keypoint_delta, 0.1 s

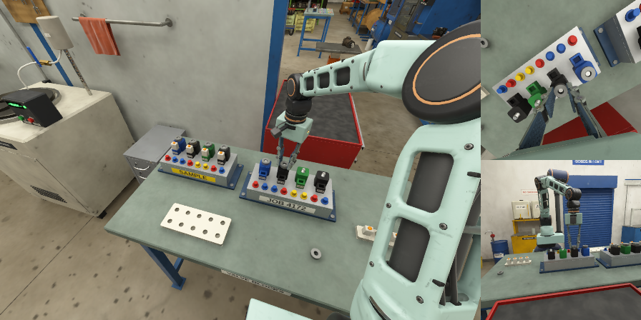R 163 493 506, 0 100 0, -82 0 58, 29. Base. Head 17 44. Camera 639, 0 69 72, 100 0 0

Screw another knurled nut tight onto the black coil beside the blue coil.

R499500500483500489521500511 B500500500
